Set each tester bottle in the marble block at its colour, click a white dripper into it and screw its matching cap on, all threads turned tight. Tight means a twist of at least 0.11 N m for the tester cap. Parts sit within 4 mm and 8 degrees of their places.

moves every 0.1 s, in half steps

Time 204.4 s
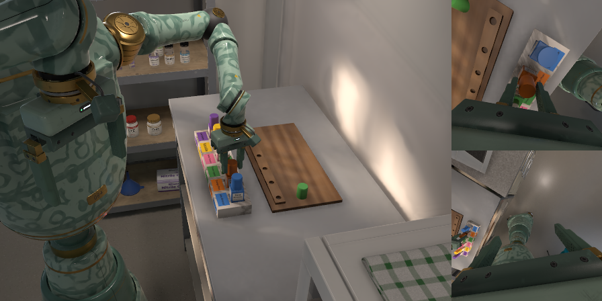C536 R453599368500600500447500415110e387564347 L505700502500600500416500446037e490618567

L500498500500410500500
L499500502502438501488
L499500502500488500500
L498500499500534500500
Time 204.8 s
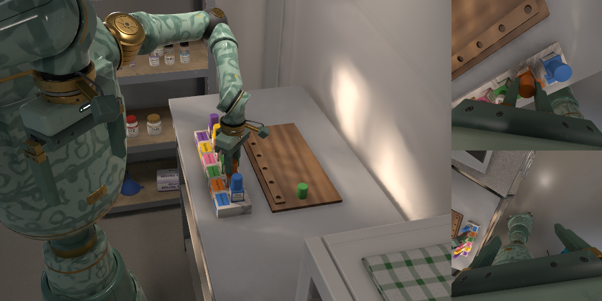C536 R453599368500600500447500415110e387564347 L505700502500600500446500416029e490618567

L498500499500576500500
L500500500498602499500
L500500500498612499494
L500500500498614499500
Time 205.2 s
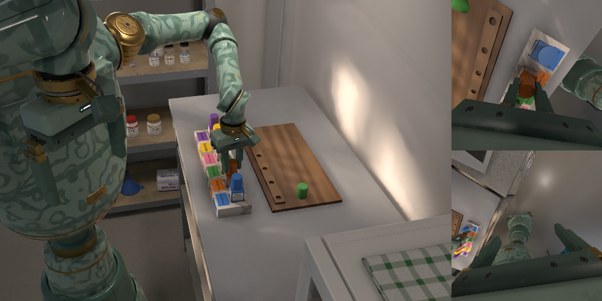C536 R453599368500600500447500415110e387564347 L505700502500600500406500466029e490618567

L500500500498614499500
L498500499498612499500
L498500499498614499500
L498500499498614499500
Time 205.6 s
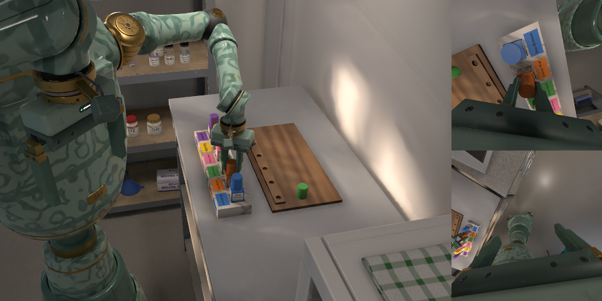C536 R453599368500600500447500415110e387564347 L505700502500600500411500547029e490619567

L500500500500614500500e504496497
L500500500500614500500
L500500500498612499500
L500500500498614499500
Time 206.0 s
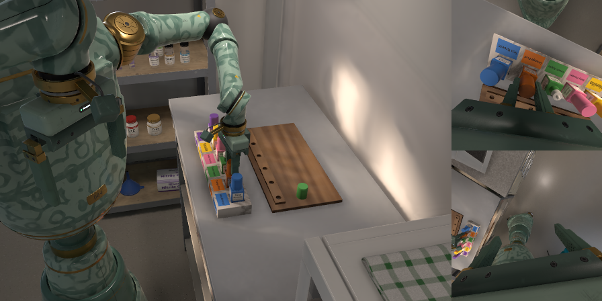C536 R453599368500600500447500415110e387564347 L505700502500600500474500597029e490618567

L500500500498614499500
L500500500499612497500
L500500500499612497500
L500498500498608499500
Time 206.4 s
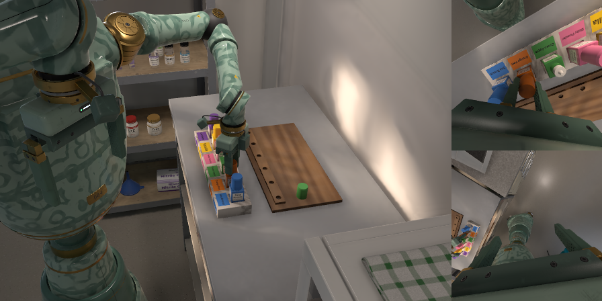C536 R453599368500600500447500415110e387564347 L505700502500600500554500584029e490619567

L500498500498584499500
L500498500498556499500
L499498502500536500500
L499498502500524500500
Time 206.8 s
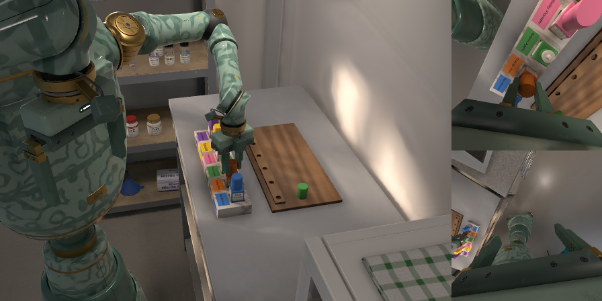C536 R453600368500600500447500415110e387564347 L505700501500600500585500552030e490619567

hold
hold
hold
L499500502500502500510
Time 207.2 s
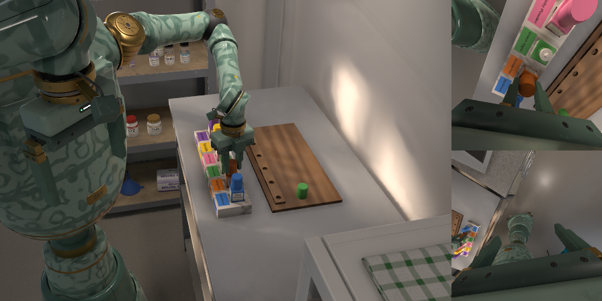C536 R453600368500600500447500415110e387564347 L505700501500600500588500548030e490619567

hold
hold
hold
hold
hold
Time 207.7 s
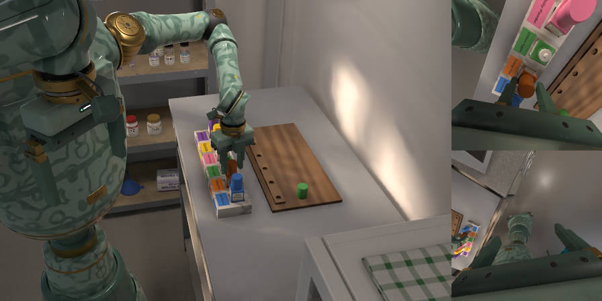C536 R453600368500600500447500415110e387564347 L505700502500600500588500547040e490619567

L500474500500480500500
L502448501500456500500
L509436500502430501500
L522438496502412501504
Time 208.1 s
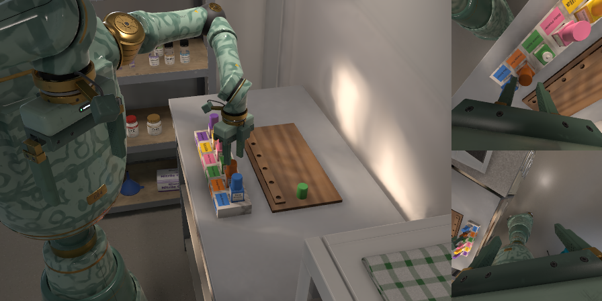C536 R453599368500600500447500415110e387564347 L507690502500600500564500576040e489616569

L546462490501402503500
L569492488499400502500e522504475
L579512487500400500500e527510469
L579520487502400501500e529514465
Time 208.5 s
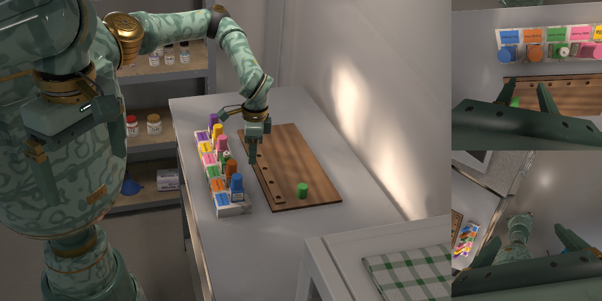C536 R453600368500600500447500415110e387564347 L521688499500600500497500600044e493616565

L577524486502400501500
L576526487501402498500
L576530487501400498500
L574534487500400500500
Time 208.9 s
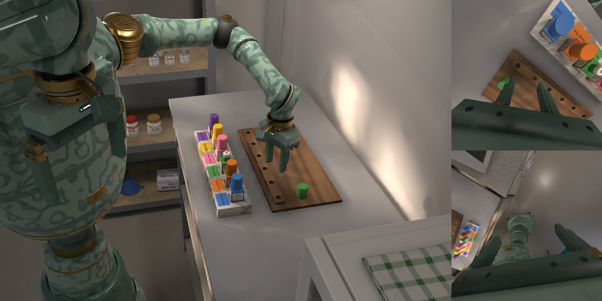C536 R453599368500600500447500415110e387564347 L537694497499600500431499572044e499620556

L574536487500400500500
L571538489501404498500
L562540489501420498500
L549538492501444498500
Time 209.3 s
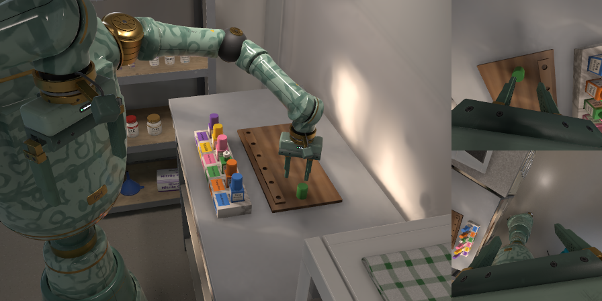C536 R453600368500600500447500415110e387564347 L551702495499600500401499517044e504625546

L534532495501470498500
L519526498
L507516499
hold
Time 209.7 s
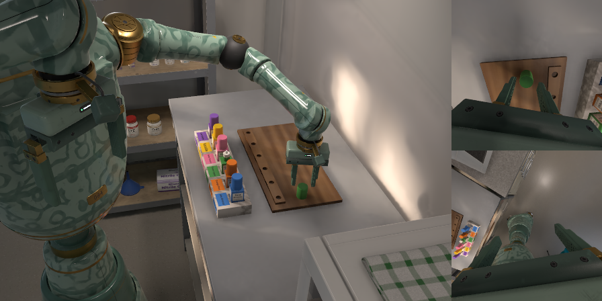C536 R453599368500600500447500415110e387564347 L555707494499600500400499509044e505628540

hold
hold
hold
L499514502
L499530502
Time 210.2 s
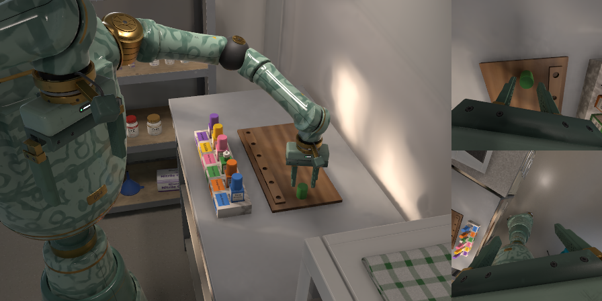C536 R453599368500600500447500415110e387564347 L555709494500600500400500509044e505629540

L500536500
L500530500
L500518500
L499508502
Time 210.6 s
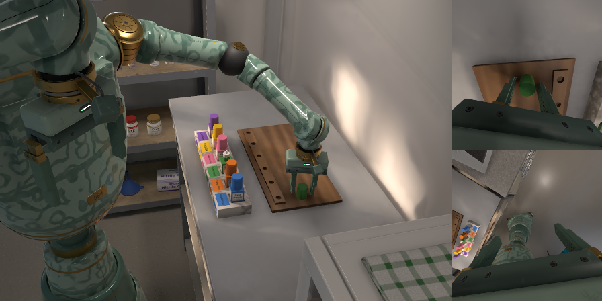C536 R453600368500600500447500415110e387564347 L555715494500600500400500509044e505632538

L498502499
hold
L500500500500500500481
hold
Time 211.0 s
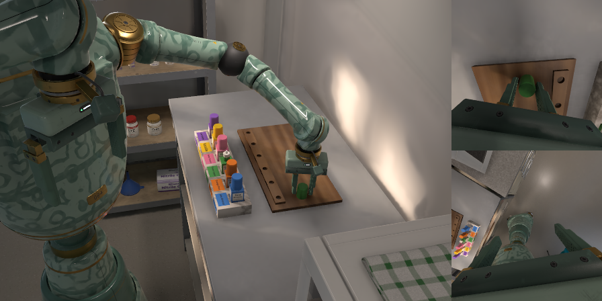C536 R453599368500600500447500415110e387564347 L555715494500600500400500509029e505632538

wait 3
L498500499500500500494
hold
hold
L492472503500480500500
L483444507500456500500e499462533
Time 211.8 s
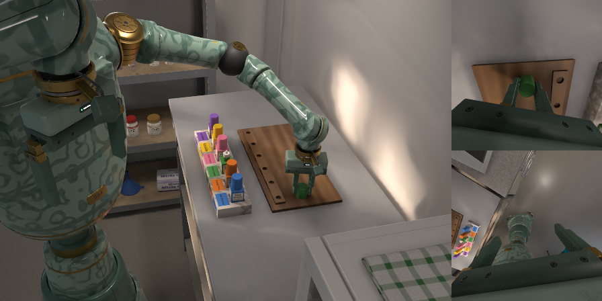C536 R453600368500600500447500415110e387564347 L555713494500600500400500504029e505631539

L469426516499430502500
L454428524499412502500
L441434528501400503500
L434442531501400503500
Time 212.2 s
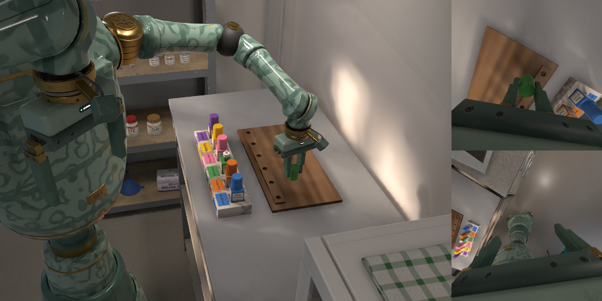C536 R453599368500600500447500415110e387564347 L546699498501600500415501447029e502622551

L428448535501398503500
L423454537501398503500
L421460536501400503500
L418466537501400503500
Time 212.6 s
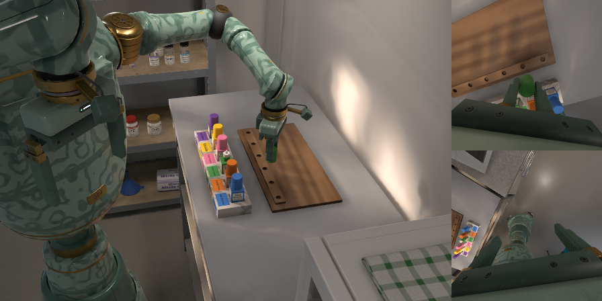C536 R453599368500600500447500415110e387564347 L530689505501600500473501404029e494615564

L417474538499400502500
L417480538499400502500
L415488539500400504500
L417500538501404503500
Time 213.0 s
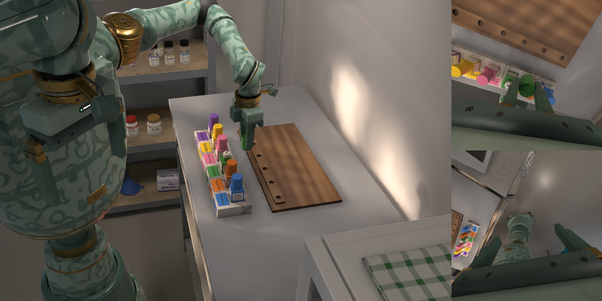C536 R453599368500600500447500415110e387564347 L513684512501600500543500410029e482609575

L428520530501418503500
L447536524499440502500
L470540514500468500500
L489534503500490500500
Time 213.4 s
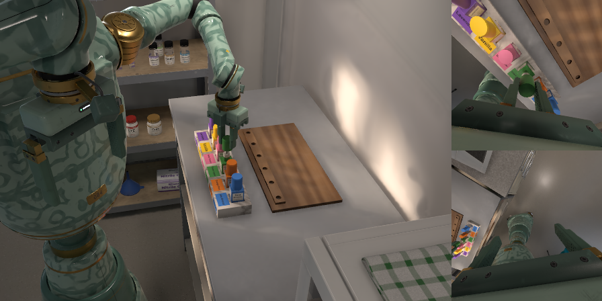C536 R453599368500600500447500415110e387564347 L501691517500600500579500438029e477607579

L500520500
hold
hold
hold
hold
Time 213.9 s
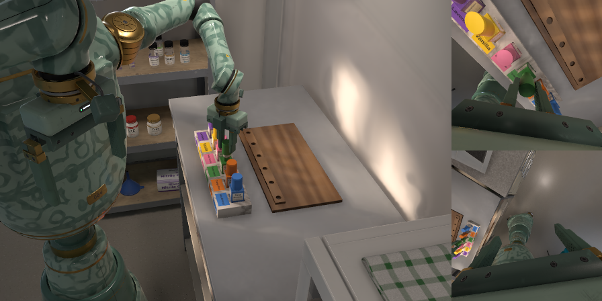C536 R453599368500600500447500415110e387564347 L501693517500600500579500438029e477607578

hold
L497506501
L497512501
L497514501
L500512500
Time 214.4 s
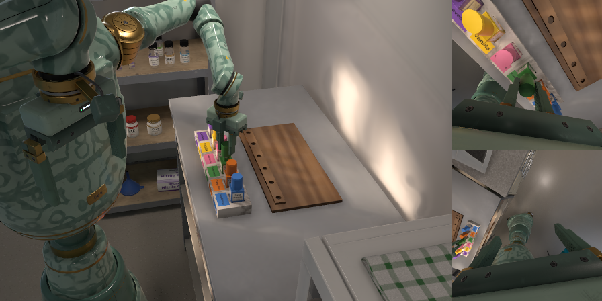C536 R453599368500600500447500415110e387564347 L501695517500600500579500438029e478608578

L500510500
L498508499
hold
L500502500
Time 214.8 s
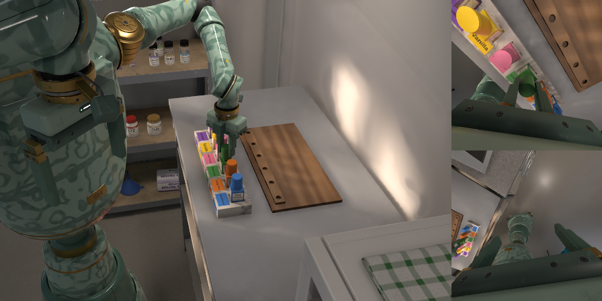C536 R453599368500600500447500415110e387564347 L501697517500600500579500438029e479609577

hold
hold
L499504502500522500500
L499508502500550500500
